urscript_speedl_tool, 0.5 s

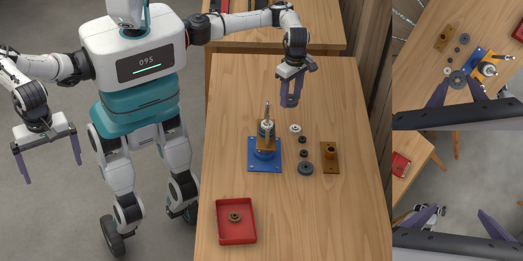R -404 1108 984, 0 100 0, -89 0 -45, 128. L 297 1284 1445, 1 100 0, -76 1 -65, 55. Camera 2301, -2 70 71, 100 2 0

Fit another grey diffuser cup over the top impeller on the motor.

speedl(in_tool([0.000, 0.000, 0.000, 0.00, 0.00, 0.00]), a=5) # right
rq_move(0) # right
speedl(in_tool([0.005, 0.194, -0.075, 0.00, 0.00, 0.00]), a=5) # left
rq_move(166) # left
